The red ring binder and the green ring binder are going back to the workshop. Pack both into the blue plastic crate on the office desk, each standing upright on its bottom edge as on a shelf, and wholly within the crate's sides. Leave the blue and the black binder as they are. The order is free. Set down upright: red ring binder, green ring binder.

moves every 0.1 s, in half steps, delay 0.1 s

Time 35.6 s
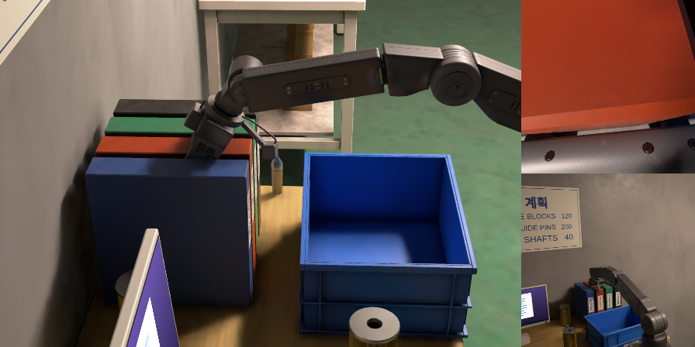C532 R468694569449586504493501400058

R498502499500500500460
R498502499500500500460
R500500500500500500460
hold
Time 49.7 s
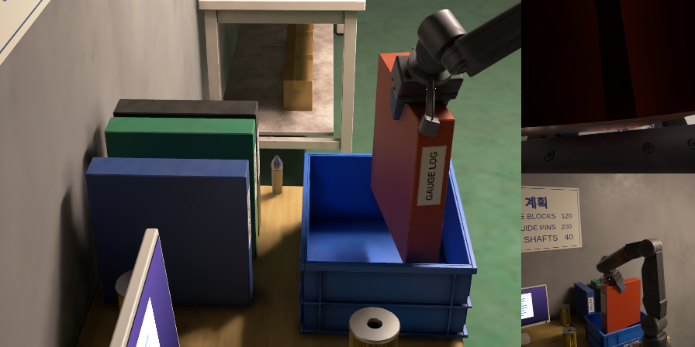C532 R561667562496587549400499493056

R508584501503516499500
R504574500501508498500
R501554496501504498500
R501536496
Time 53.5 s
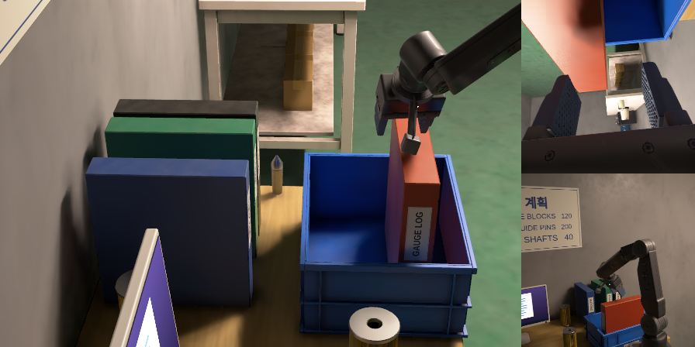C532 R554674566494586550401499489061

R441492520502464501500
R441492520501462503500
R441496520501462503500
R441496520501464503500
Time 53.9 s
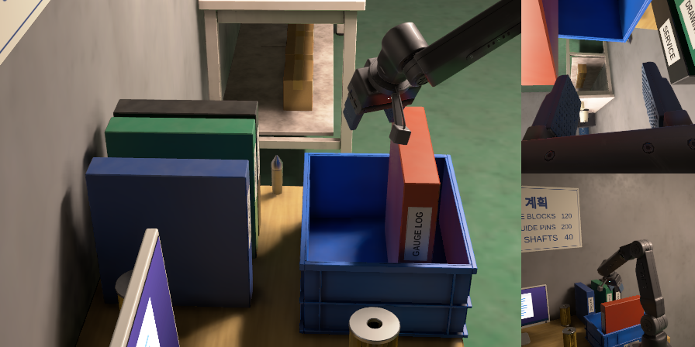C532 R541673570480586547407499462061

R440496518502464501500
R440498518502464501500
R442500518501462503500
R442500518501462503500
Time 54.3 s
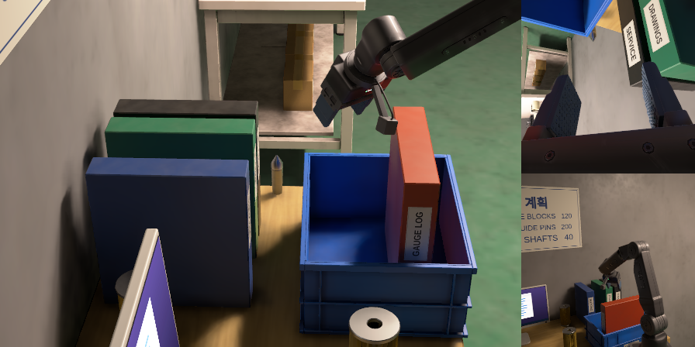C532 R529672574467585541421499439061

R442502518501464503500
R442504518502464501500
R442504518502464501500
R442504516501462503500
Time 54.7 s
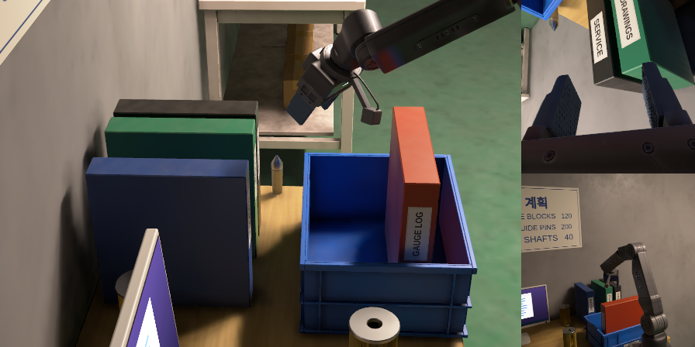C532 R516673578457585531440499420061

R442506516501462503500
R442506518504464501500
R442508516504464501500
R444510517501462503500
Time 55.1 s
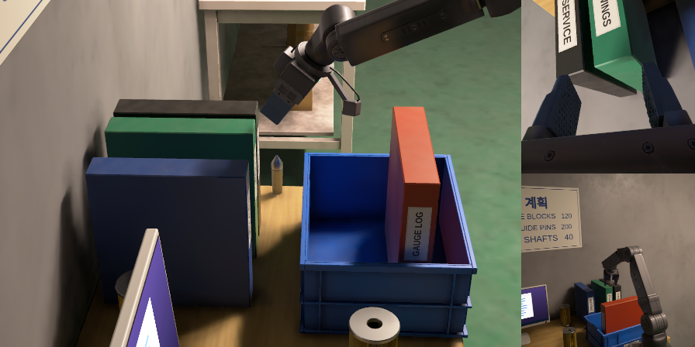C532 R503674582449584519464499407061

R449510515501464503500
R454510514502468501500
R464508510502476501500
R477506509502484501500
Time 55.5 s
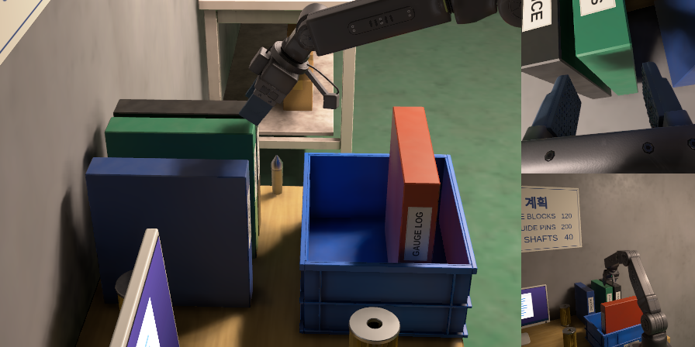C532 R493676585445583507488500401061

R490502503500492500500
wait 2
R500500500
R498500499
R489500500
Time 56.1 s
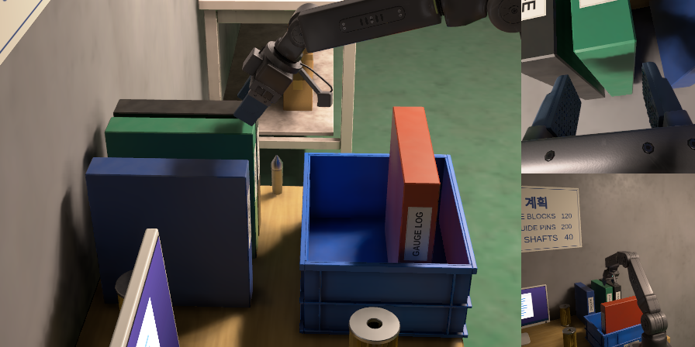C532 R491677585444583504493500400061

R476500501
R459502501
R446506501
R446510501
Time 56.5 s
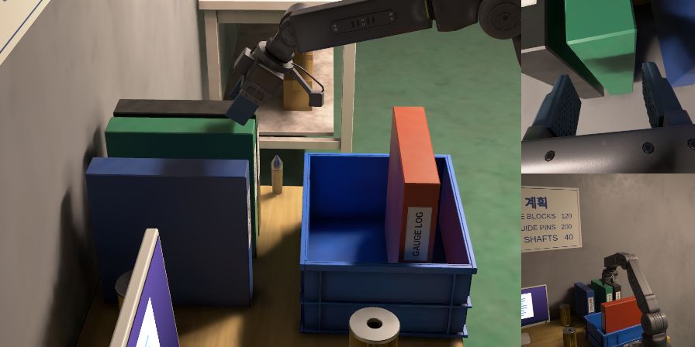C532 R486677586444583504493500400061

R452512501
R465514502
R476516501
R482518502
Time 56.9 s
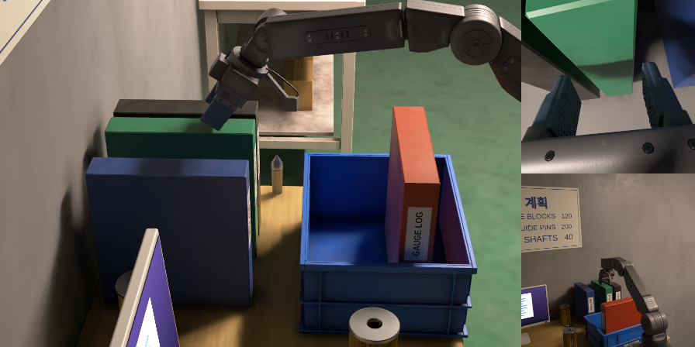C532 R476679586445583504493500400061

R487522501
R487522499
R488520498
R488522498
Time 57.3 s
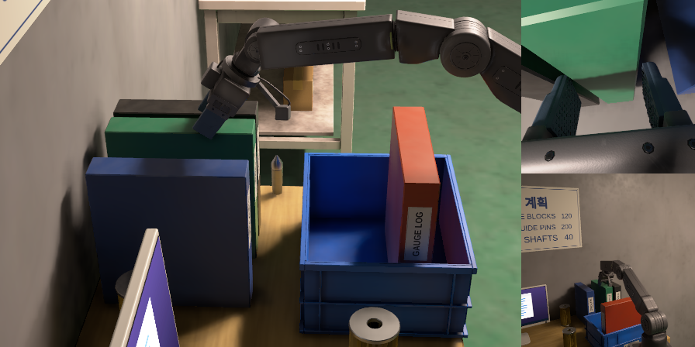C532 R473684586444583504493500400061

R487526499
R485526501
R484526502
R489524502
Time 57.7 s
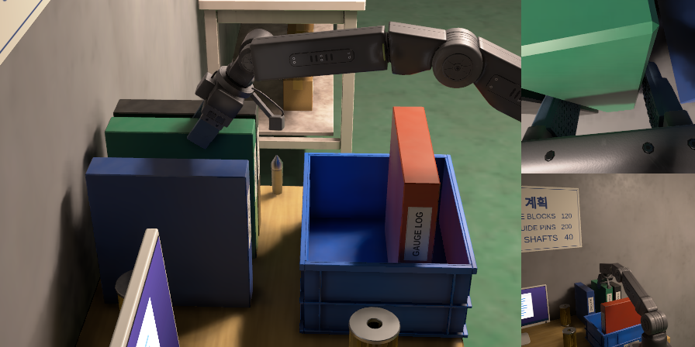C532 R470689586444583504493500400061

R490520503
R492512503
R497506503
hold
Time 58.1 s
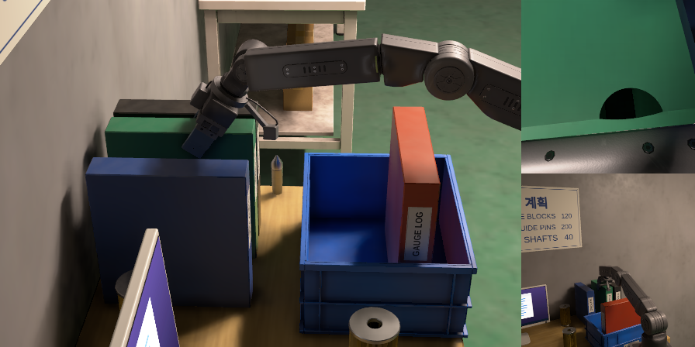C532 R468693586444583504493500400061

R500500500500500500460
R500500500500500500460
R500500500500500500460
R500500500500500500460
